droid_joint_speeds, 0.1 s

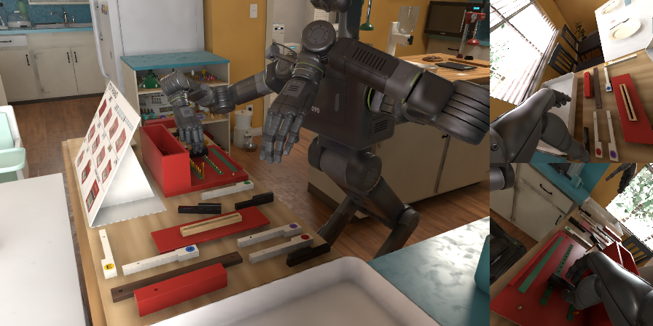R joints 40 55 -21 106 99 -92 -47, 403 -260 925, -4 4 -100, 12 99 3, 20, tips 15 29 125, 23 64 126, 6 64 126, -10 40 66, -21 39 60. L joints 111 54 -78 117 -106 102 -103, 459 240 1114, 0 0 -100, -94 -34 0, 96, tips 15 12 123, 21 -106 124, 4 -106 125, -13 -107 122, -28 -104 102. Torso joints 263. Base. Camera 940 802 1416, -52 -75 -42, -82 57 1

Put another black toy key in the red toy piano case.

[0.03, -0.01, -0.01, -0.02, 0.00, -0.02, 0.00, 0.80, 0.000, 0.000, 0.000, 0.000, 0.000, 0.000, 0.000, 0.000, 0.000, 0.000, 0.000, 0.000, 0.000, 0.000, 0.000, 0.00, 0.00, 0.00, 0.00, 0.00, 0.00, 0.00, 0.00, 0.000, 0.000, 0.000, 0.000, 0.000, 0.000, 0.000, 0.000, 0.000, 0.000, 0.000, 0.000, 0.000, 0.000, 0.000, 0.000, 0.000, 0.000, 0.00]
